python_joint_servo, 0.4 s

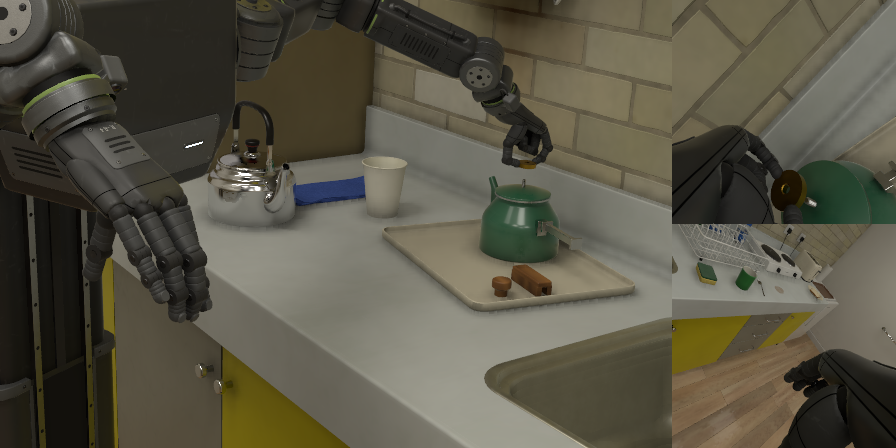R joints 28 89 -7 119 -98 77 -150, 446 -386 337, 0 0 -100, 100 0 0, 81, tips 13 -10 103, 18 89 104, 3 90 105, -11 90 102, -24 88 86. L joints 69 112 -95 83 73 -37 47, 265 751 152, 0 0 -100, -50 -87 0, 16, tips 14 -19 91, 14 -58 91, 6 -38 53, -9 -36 47, -19 -35 43. Torso joints 848. Base. Camera 946 -929 626, -50 80 -31, 84 54 4
right.servo_j([0.489, 1.561, -0.120, 2.081, -1.715, 1.336, -2.613])
right.gripper.move(0.081)
right.move_thumb(0.013, -0.010, 0.103)
right.move_index(0.018, 0.089, 0.104)
right.move_middle(0.003, 0.090, 0.105)
right.move_ring(-0.011, 0.090, 0.102)
right.move_little(-0.024, 0.088, 0.086)
left.servo_j([1.204, 1.947, -1.650, 1.441, 1.279, -0.654, 0.814])
left.gripper.move(0.016)
left.move_thumb(0.014, -0.019, 0.091)
left.move_index(0.014, -0.058, 0.091)
left.move_middle(0.006, -0.038, 0.053)
left.move_ring(-0.009, -0.036, 0.047)
left.move_little(-0.019, -0.035, 0.043)
torso.move(0.848)
base.move(0.000, 0.000, 0.000)

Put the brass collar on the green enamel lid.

right.servo_j([0.490, 1.560, -0.119, 2.081, -1.716, 1.338, -2.613])
left.servo_j([1.195, 1.928, -1.700, 1.435, 1.244, -0.604, 0.869])
left.gripper.move(0.013)
left.move_thumb(0.014, -0.020, 0.090)
left.move_index(0.015, -0.054, 0.090)
left.move_middle(0.006, -0.038, 0.055)
left.move_ring(-0.009, -0.035, 0.048)
left.move_little(-0.018, -0.034, 0.043)
